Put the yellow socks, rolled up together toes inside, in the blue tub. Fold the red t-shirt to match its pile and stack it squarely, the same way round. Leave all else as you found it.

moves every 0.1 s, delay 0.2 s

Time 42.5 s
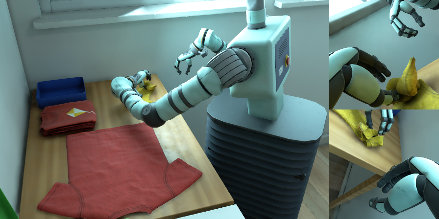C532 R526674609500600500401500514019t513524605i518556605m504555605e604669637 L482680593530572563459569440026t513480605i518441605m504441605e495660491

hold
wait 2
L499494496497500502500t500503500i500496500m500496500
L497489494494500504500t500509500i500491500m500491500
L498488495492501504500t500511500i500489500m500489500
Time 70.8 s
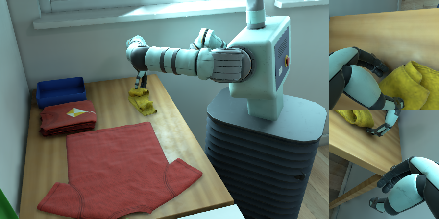C532 R526674609500600500401500514019t513524605i518556605m504555605e604669637 L474683585479584450467445423050t512492604i517429606m503429605e485617519

L499500495497500502500t500491500i500507500m500508500
L498500494496500502500t500488500i500511500m500512500
L498499494496500502500t500489500i500511500m500512500
L499499494496500502500t500490500i500513500m500512500
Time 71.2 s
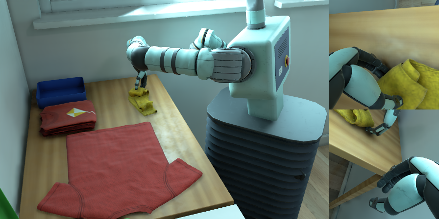C532 R526674609500600500401500514019t513524605i518556605m504555605e604669637 L473683583477582447468442425041t513487604i517433606m503434605e485617520

L499500494496500502500t500491500i500513500m500511500
L499500495496500502500t500491500i500507499m500506499
L499500495496500502500t500497500i500506499m500505499
L499500495496500501500t500496500
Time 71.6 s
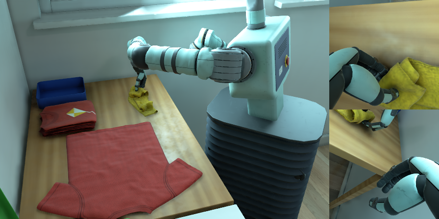C532 R526674609500600500401500514019t513524605i518556605m504555605e604669637 L472684581475577442470437429015t512476605i518448606m503448606e486616521

L499501495496500501500t500497499i500504499m500501500
L499501495497500502500t501491497i500507498m500503499
L499500496498500502500t502486495i500510496m500505498
L500500497
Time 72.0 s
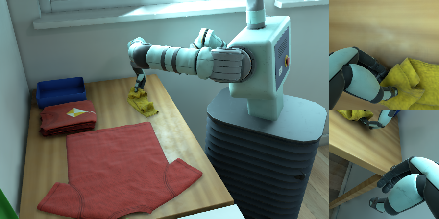C532 R526674609500600500401500514019t513524605i518556605m504555605e604669637 L471684579473573437471432433010t512473605i518451605m503450605e487616523

L501500497499500500500i499509497
L501500497499500500500
L500500498499500501500
hold
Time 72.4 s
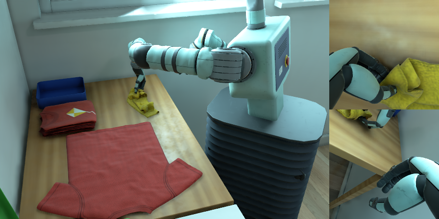C532 R526674609500600500401500514019t513524605i518556605m504555605e604669637 L471685578473571436472430434006t513471604i518452605m503452605e487617523

hold
Lt502488496
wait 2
L500494497507498497500
L499489496514495494500
L498488495517494493500
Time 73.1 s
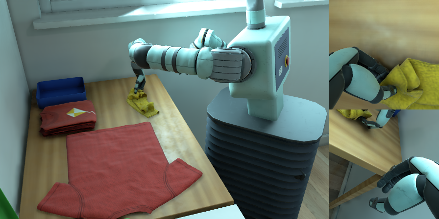C532 R526674609500600500401500514019t513524605i518556605m504555605e604669637 L471685578472571435472429435006t512471604i517453605m503452605e487617524

L499488494517494494500e487497468
L500489494516494494500
L500490494516493495500
L499492494516493495500
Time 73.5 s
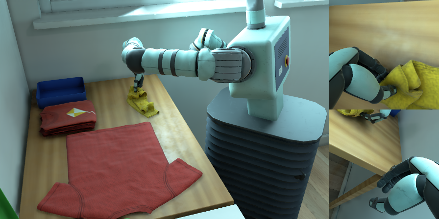C532 R526674609500600500401500514019t513524605i518556605m504555605e604669637 L471681577483586452473449418006t512471604i517452605m503452605e481615510

L499492494515493496500
L500492493515493496500
L501492492515492497500
L501492491515492497500
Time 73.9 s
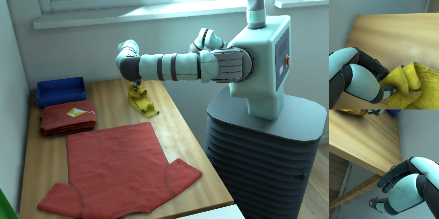C532 R526674609500600500401500514019t513524605i518556605m504555605e605669637 L471678576493596473479472406006t512471604i517452605m503452605e478617496

L501492491514492498500
L501494492514492498500
L502496492514492499500
L502496491514492499500
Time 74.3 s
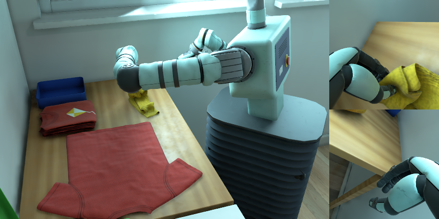C532 R526674609500600500401500514019t513524605i518556605m504555605e605669637 L471675573499600494490494401006t512470604i518452605m503452605e477619481

L503497491514493500500
L503498492514493500500
L503499492514493500500
L504500492514493501500
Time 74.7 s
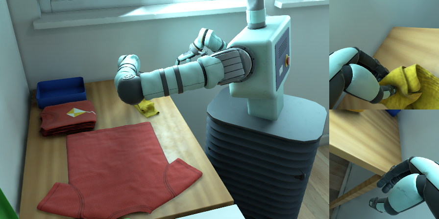C532 R526674609500600500401500514019t513524605i518556605m504555605e605669637 L472674570499598518504518402006t512470604i518452605m503452605e480624466

L505500492514493502500
L505500492514493502500
L505500492514493502500
L505500493513493502500
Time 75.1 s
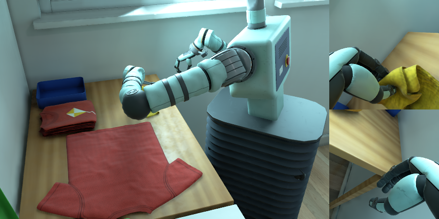C532 R526674609500600500401500514019t513524605i518556605m504555605e605669637 L473674568495593536512536408005t512470604i518452605m503452605e484631458

L504500493512493503500
L504501492511494503500
L505501492510494503500
L505501493509494503500
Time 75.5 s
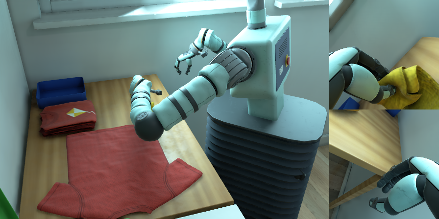C532 R526674609500600500401500514019t513524605i518556605m504555605e605669637 L474674565487584552520554418005t512470604i518452605m503452605e494646450

L505502493509494503500
L505505493508495503500
L506507493507496502500
L506508493506496502500
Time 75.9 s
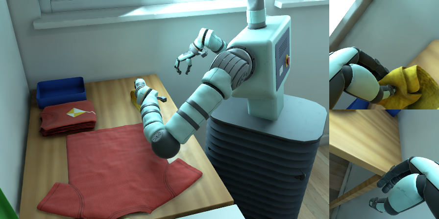C532 R526674609500600500401500514019t513524605i518556605m504555605e604669637 L475675562479575562524566429005t512470603i518452605m503452605e507659447

L505508494505496502500
L503504496
L502501498501499501500
L501499500
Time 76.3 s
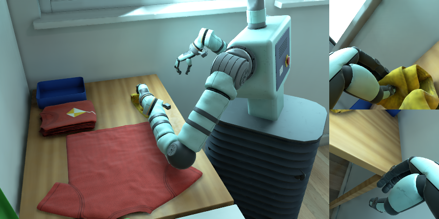C532 R526674609500600500401500514019t513524605i518556605m504555605e604669637 L477679559473569567526573436005t512470603i518452605m503452605e518668445

hold
hold
hold
hold
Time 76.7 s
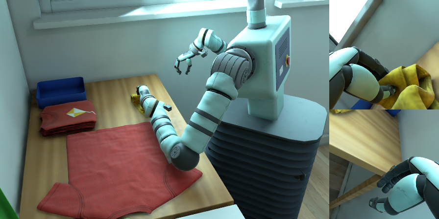C532 R526674609500600500401500514019t513524605i518556605m504555605e604669637 L478679559471568568526573437005t512470603i518452605m503452605e520669445

L501498500
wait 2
L502499499496500498500t502489497
L503499497493500497500t502497499i500501499m500497500
L503500495491500497500t501513501i500486501m500484501
L503500495491500496500t501524501i500476500m500479501
L503499495491500496500t501525500i500476499
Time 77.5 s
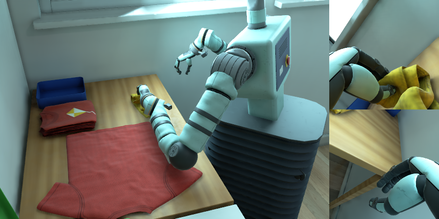C532 R526674609500600500401500514019t513524605i518556605m504555605e604669637 L478679558473572564528569433006t512470604i518452605m503451605e518667445

L503500495490500496500t500517500i500485499m500487499
L503499496490500496500t500507499
L502499495489500496500t500502500i500499500e481484501
L503499495489500496500e480483501
